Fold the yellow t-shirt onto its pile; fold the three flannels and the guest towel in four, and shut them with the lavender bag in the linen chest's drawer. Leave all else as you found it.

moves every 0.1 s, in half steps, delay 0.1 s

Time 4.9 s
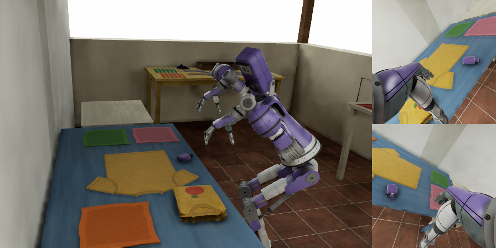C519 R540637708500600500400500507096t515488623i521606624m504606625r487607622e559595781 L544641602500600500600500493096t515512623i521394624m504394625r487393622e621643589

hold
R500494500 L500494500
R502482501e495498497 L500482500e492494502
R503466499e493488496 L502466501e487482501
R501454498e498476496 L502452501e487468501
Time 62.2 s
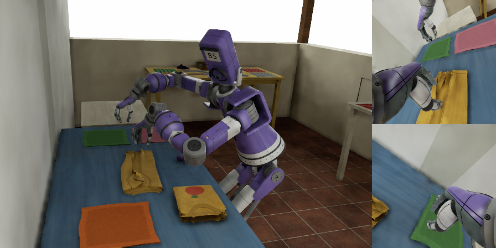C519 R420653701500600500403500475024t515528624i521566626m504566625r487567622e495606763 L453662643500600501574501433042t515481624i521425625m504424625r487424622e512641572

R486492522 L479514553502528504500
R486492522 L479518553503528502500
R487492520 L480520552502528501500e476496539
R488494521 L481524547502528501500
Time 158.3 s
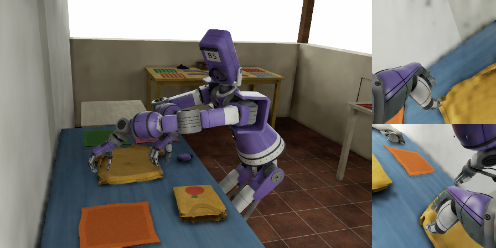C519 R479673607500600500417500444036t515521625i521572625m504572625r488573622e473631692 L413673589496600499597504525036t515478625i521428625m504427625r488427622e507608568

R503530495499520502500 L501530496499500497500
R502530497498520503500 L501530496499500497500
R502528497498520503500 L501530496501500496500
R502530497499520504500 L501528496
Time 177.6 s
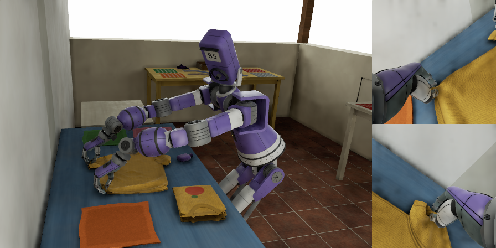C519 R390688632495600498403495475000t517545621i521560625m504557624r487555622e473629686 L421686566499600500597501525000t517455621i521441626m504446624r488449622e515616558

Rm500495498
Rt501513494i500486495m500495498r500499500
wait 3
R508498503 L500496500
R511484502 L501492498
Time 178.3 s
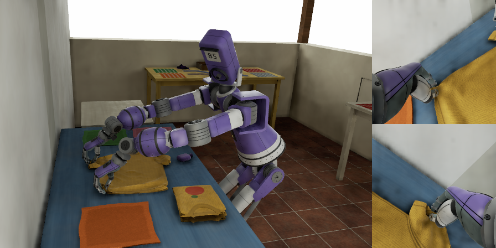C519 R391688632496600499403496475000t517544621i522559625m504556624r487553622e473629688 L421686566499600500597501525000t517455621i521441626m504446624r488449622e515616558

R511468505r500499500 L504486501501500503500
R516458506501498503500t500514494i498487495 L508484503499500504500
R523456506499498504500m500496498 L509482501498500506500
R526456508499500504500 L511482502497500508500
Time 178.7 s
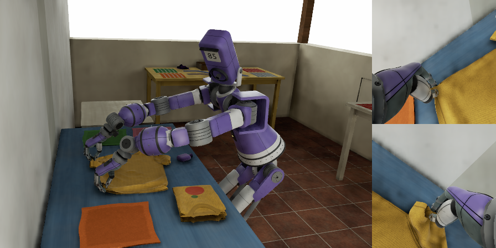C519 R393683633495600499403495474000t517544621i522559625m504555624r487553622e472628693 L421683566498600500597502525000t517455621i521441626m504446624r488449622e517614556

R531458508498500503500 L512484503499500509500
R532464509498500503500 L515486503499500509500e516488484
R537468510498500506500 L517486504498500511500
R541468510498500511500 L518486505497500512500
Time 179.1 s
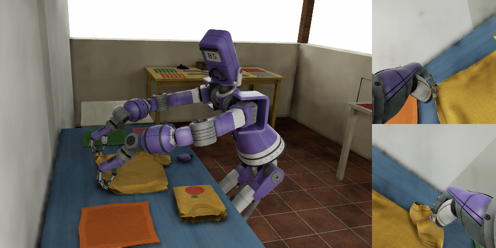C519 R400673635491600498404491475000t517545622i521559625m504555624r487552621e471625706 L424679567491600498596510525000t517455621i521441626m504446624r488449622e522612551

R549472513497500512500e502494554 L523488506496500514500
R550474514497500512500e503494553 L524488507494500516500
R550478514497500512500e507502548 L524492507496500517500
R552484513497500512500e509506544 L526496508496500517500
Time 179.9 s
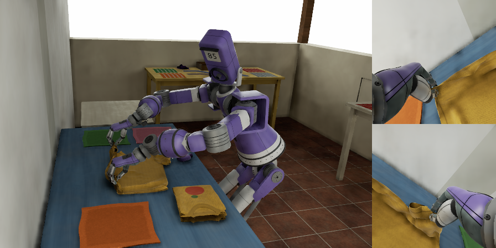C519 R420666640472596493408471475000t517545621i521559625m504555624r487552621e474628725 L433676569469595492591532524000t517455621i521441626m504446624r488449622e535616543

R550524514497500512500 L524514507494500516500
R549526513497500512500 L523512506497500515500t502481491
R546530514497500515500e516524520 L522514507497500515500e518518495
R543530512497500515500e515524517 L520516506496500514500
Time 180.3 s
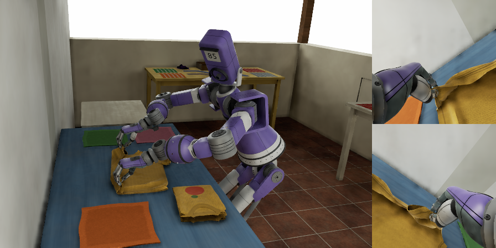C519 R431671643463592490411462476000t517545621i521559625m504555624r487552621e477634730 L438678570458590489587543523000t517454621i521441626m504446624r488449622e539621541

R540534512497500512500e516528513 L517518504497500512500
R539540509497500512500e517532511 L517520504497500512500
R533536508497500512500 L514518504497500512500
R529536507496500509500 L511518505498500511500
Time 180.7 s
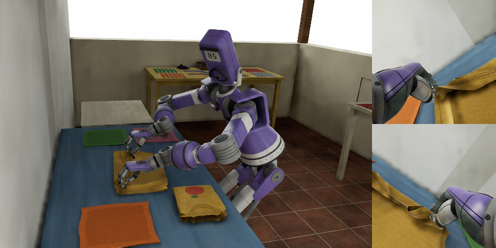C519 R438677645455588488415453477000t516545621i521559625m504555624r487552621e480638732 L441681571451586487583551522000t517454621i521441626m504446624r488449622e542624541

R522532507498500506500 L508516503499500509500
R514522504499500504500 L504510501498500506500
R506512502
L502502501
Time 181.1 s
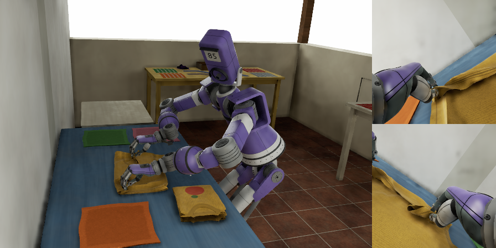C519 R443683646450585487417448478000t516545621i521559625m504555624r487552621e483644734 L443684572445582486579557521000t517454621i521441626m504446624r488449622e543628541

hold
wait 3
Rt500508497i500490496m500498499r500502500 Lt501488494i499515494m500503498r500498500
Rt499495501i500498499m500504501r500508500 Lt499503500i499504497m500496500r500492500
Rt499489503i500501500m500505501 L500500500499500497500t499510503i499501499m500495501
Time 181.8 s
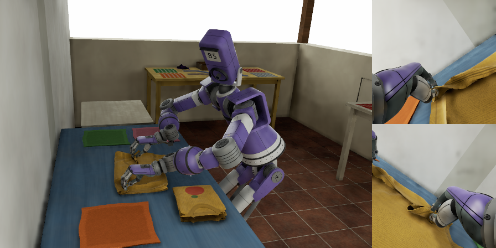C519 R443683646450585487417448478000t516544622i521559625m504556624r487555621e483644733 L443684572445582486580557521000t517455621i522441626m504446624r488447622e543628541

R502500501499500497500t499483503i500507500m500510501r500510500 L502500501501500496500t498517503i499494499m500489501r500491500
R504500501502500494500t499489502i500504500m500504500r500504500 L503498502502500494500t499513503i500496500m500494501r500495500
R504498501502500494500t499491500i500507500m500506500r500507500 L506498502502500494500t500511501i500492501m500492501r500492500
R504498501503500492500t500498500i500502500m500501500r500502500 L506498502502500494500t500503500i500498500m500498500r500496500
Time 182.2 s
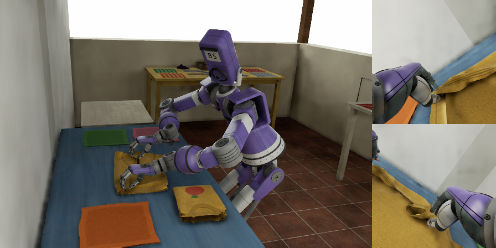C519 R444683647453587487416451478020t515529624i521564625m504564625r487564621e483643734 L444684572448584486582554522019t515471625i521437625m504436625r488437622e543627541

R504498501503500492500t500495500i500506500m500505500r500506500 L506500502501500491500t500505500i500494500m500494500r500493500
R506500502504500491500m500504500 L506500502502500489500
R506500502502500489500i500503500 L506498502503500488500t500503500
R508498503503500485500 L509498501504500486500
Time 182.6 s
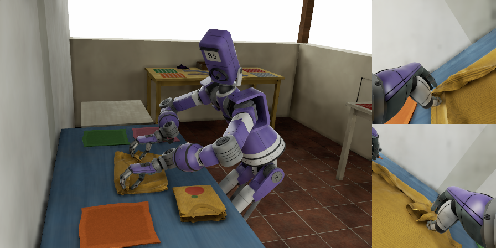C519 R445683647458590489413456477029t515525624i521569625m504569625r487569621e482642733 L445684573453588487585548522029t515475625i521432625m504431625r488431622e543626540

R514500504506500480500e491482499 L512498503505500482500
R518500505507500476500e489478498 L515498503507500476500
R520500506507500471500 L518498505507500471500
R522500507508500469500 L521498504508500469500
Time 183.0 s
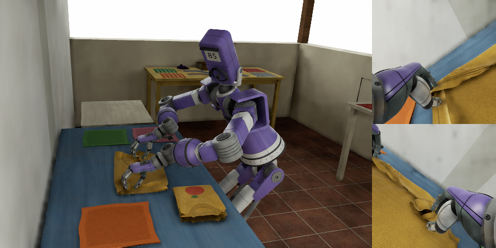C519 R449684648474596493407474475030t515524624i521569625m504569625r487570621e481638734 L449684573469595492592532524030t515475625i521431625m504430625r488430622e543620540

R524500507509500472500 L522498507507500471500e491468499
R526496505507500476500t500498500i500501500m500501500r500502500 L520494506508500474500t500502500i500499500m500499500r500499500
R526482505505500482500 L520482506506500477500
R523464506504500486500t500498500i500502500m500502500r500502500 L521466504506500480500t500502500i500498500m500498500r500498500
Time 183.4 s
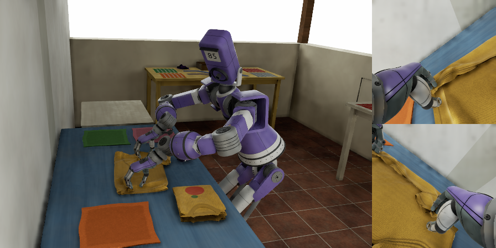C519 R454683649491600498404491474031t515524624i521570625m504570625r487571621e480637733 L453683575486599496596514525031t515476624i521430625m504430625r488430622e541616539

R519448503503500488500 L520450506504500483500i500498500r500498500
R518438502504500491500t500498500i500502500m500502500r500501500e484466494 L518442505504500486500t500502500i500498500r500498500
R514442500502500494500t500499500e486466496 L514448504502500489500
R512456501 L508458503502500494500
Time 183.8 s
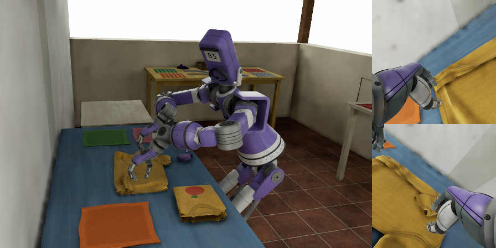C519 R459671650499600500403499474035t515522624i521572625m504572625r487572622e477630732 L458672576498600499597502525035t515478624i521428625m504428625r488427622e543608538

R504476501 L504476501
hold
hold
R501500498
B499500500
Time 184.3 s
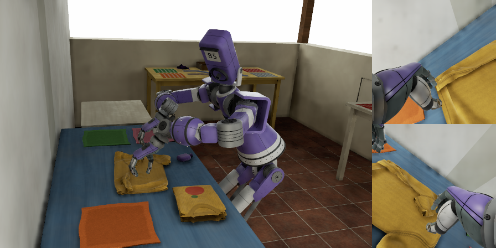C519 R460668650499600500403499474036t515522624i521572625m504572625r487572622e476628732 L459669576499600500597501525036t515479624i521428625m504428625r488427622e544607538

R500500500 B491502500
B476506500
L504498501500500500500 B462510499
B456511499
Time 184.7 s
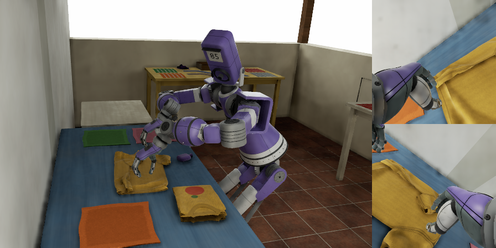C519 R465668650500600500403500474036t515522624i521572625m504572625r487572622e481628732 L464669576500600500597500525036t515479624i521428625m504428625r488427622e548607538

B460510499
B472507500
hold
hold
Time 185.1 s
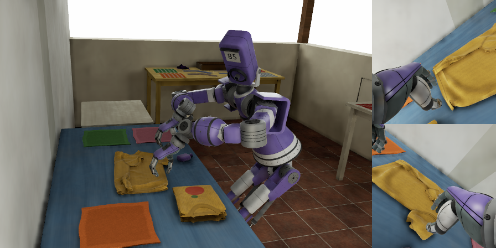C519 R483667651499600500403499475036t515522624i521572625m504572625r487572622e498628732 L481668577499600500597501525036t515479624i521428625m504428625r488427622e565607539

hold
hold
hold
hold
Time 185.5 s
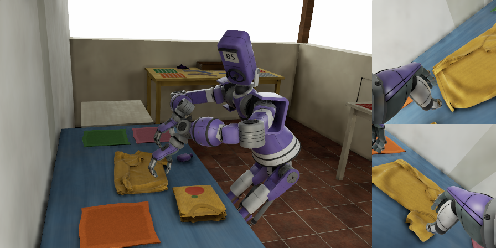C519 R481668651499600500403499475036t515522624i521572625m504572625r487572622e497628732 L480669577500600500597500525036t515479624i521428625m504428625r488427622e564607539

hold
R500508507i500499500 L503506509t500499500r500501500
R502514516 L509512518i500501500
R502524523 L514520526501500503500
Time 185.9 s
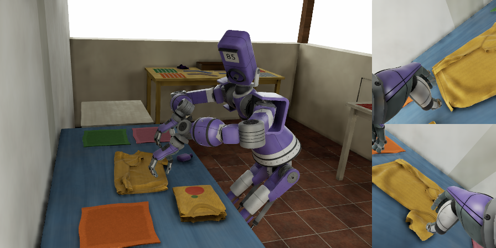C519 R481669652499600500403499474036t515522624i521572625m504572625r487572622e498629733 L480670578500600500597501525036t515479624i521428625m504428625r488428622e564607539

R499532526 L516528530
R501540524 L514536529498500503500
R502546523499500502500 L512542525498500503500
R503546517 L509544516499500504500
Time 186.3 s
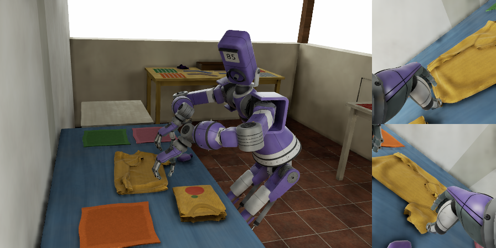C519 R481677657499600500403499474035t515522624i521571625m504572625r487572622e502632740 L483677584497600499597503525035t515478624i521429625m504428625r488428622e562612540

R503544509501500503500 L506542509
R504536505501500503500 L502534504
R502526501 L501526503
R501514503499500502500e502500504 L500514500499500502500e496502502
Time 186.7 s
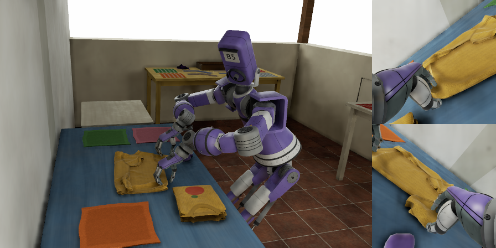C519 R482685659497600499403497474035t515522624i521571625m504572625r487572622e505636742 L484685585496600499597504525035t515478624i521429625m504428625r488428622e561616540

hold
R500500500 L500500500
hold
hold
R500502500 L500502500
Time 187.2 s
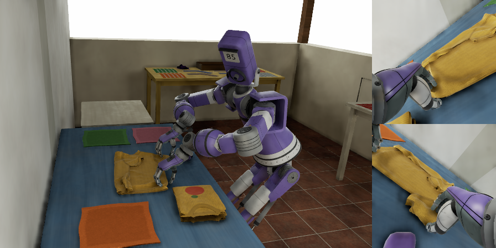C519 R482685659497600499403496474035t515522624i521571625m504572625r487572622e504636742 L484685585495600499597505525035t515478624i521429625m504428625r488428622e561615540

R500506500 L500506500
R500508500 L500508500
R500508500 L500508500
R500508500 L500508500
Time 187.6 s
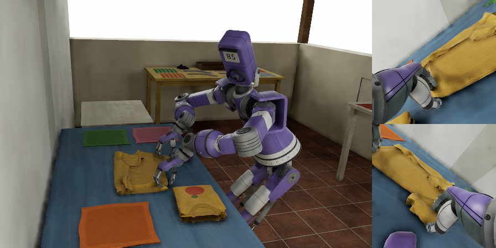C519 R482687659497600499403497474035t515522624i521571625m504572625r487572622e505636742 L484687585495600499597505525035t515478624i521429625m504428625r488428622e561616540

R500508500 L500508500
R500508500 L498508499
R500508500 L498508499
R500508500 L500510500
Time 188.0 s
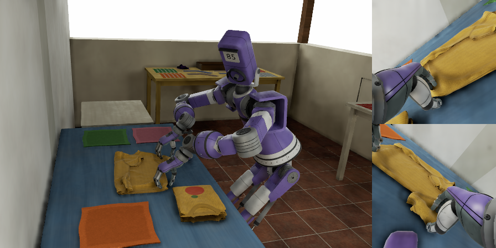C519 R482688659496600499403496474035t514522624i521571625m504572625r487572622e505637742 L484688585495600499597505525035t514478624i521429625m504428625r488428622e561617541

R498510499 Lt501499500
Rt501500500
R500508500t501502500i500499500m500498500r500498500 L498508499t501498500i500502500m500502500r500502500
Rt502508499i500496500r500495500 Lt501494500r500505500
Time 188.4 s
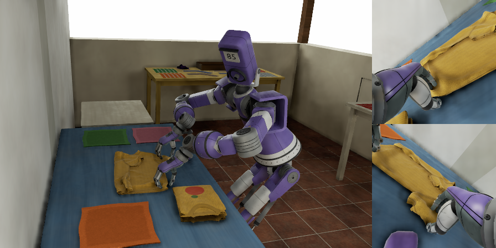C519 R482688659497600499403497474035t514521624i521571625m504572625r487572622e505637742 L484688586495600499597505525034t514478624i521429625m504429625r488428622e561617541

R497506501t502517497i500492499m500496499r500495500 L497508498t502487498i500506499m500504499r500505500
R496506499t503524494i499488497m500494498r500496500 Lt503480495i500510498m501505498r500504500
R496506499t502519494i499489497m500493498r500496500 L495506497t502481495i500509498m501506499r500504500
R498506499t501512496i500491498m500494499r500496500 Lt502485495i500509498m500506499
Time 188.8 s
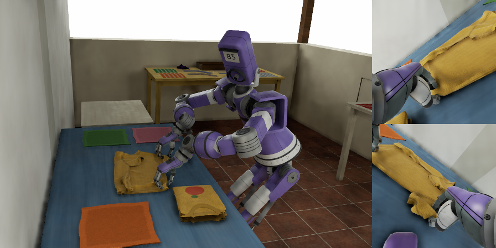C519 R481688659497600499403496474006t517542619i520561623m504566623r487566622e505637742 L483688585495600499597505525010t516461621i521438624m504434624r488434622e560617541

R498504499i500494499m500495500r500496500 L498504499t501490497i500507498m500505499r500504500
R498506499i500494499r500497500 L498506499i500506498m500504499r500503500
Rt500507498i500493498m500496500r500496500 L497506498t500494498i500506498m500504499r500504500
R497508501t501508497i500493498 Lt500493498i500507499m500503500
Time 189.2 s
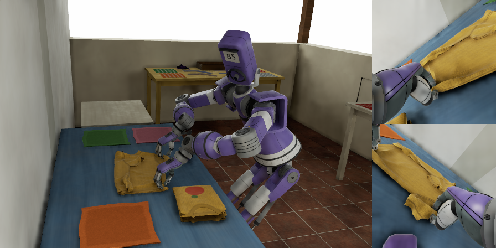C519 R481688658496600499403496474003t516543620i521559623m504561623r487562622e505637741 L483689585495600499597506525001t517456620i521441623m504439623r488439622e560617541

Rt501509497i500492498m501497499r500497500 L498506499m500503500r500503500
R497508501m501497499r500498500 L497508498t501492497i499507498
R496508499t500510497i500491498r500498500 Lt501490497i499508498m500504500r500503500
Rm500497500 L497508498t501490496
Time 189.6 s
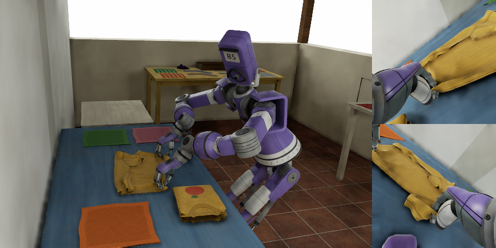C519 R480688658496600499403496474002t517542621i521559624m505559623r487559622e505637741 L482689585494600499597506525000t516457620i521442623m504442623r488442622e560617541

R496508499 L497508498t501489496i500508498
R496508499t501512496i499490497m500496499r500498500 L497508498t501488495i500509497m500503499r500502500
R496508499t501513495m500496499 L497508498m500503499
R496508499m500496499r500498500 L497508498i499510497
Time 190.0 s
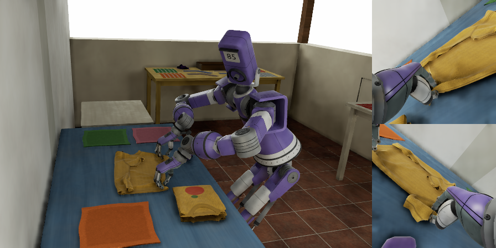C519 R480688658496600499403496474001t517542621i521558624m504558624r487557622e505637741 L482688585494600499597506525000t516457621i521443624m504443624r488444622e560617541

R496508499m500496499 L497508498m500503499r500501500
Ri499489497r500499500 L497508498t501487495
R497506501i499489496 Lm500503499r500501500
Rt501514494m500496498r500499500 Lr500501500
Rt501515494 Lt502486494i500510496m500504499r500501500
